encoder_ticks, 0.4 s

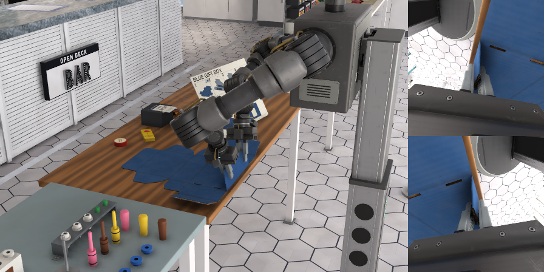R joints 63 24 -103 102 -55 -15 72, 368 -75 45, -15 32 -93, -99 1 17, 11. L joints 55 25 -90 101 -64 -19 68, 368 76 44, -15 -32 -93, 99 0 -16, 9. Torso joints 848. Base. Camera -248 1702 924, 37 -85 -39, -92 -40 -1
2764,2325,879,3214,1427,1879,2865,11,2674,2336,1026,3201,1317,1837,2816,9,848,0,0,2048

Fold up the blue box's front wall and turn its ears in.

2758,2348,873,3264,1447,1798,2851,72,2664,2363,1022,3249,1343,1767,2799,72,848,0,0,2048
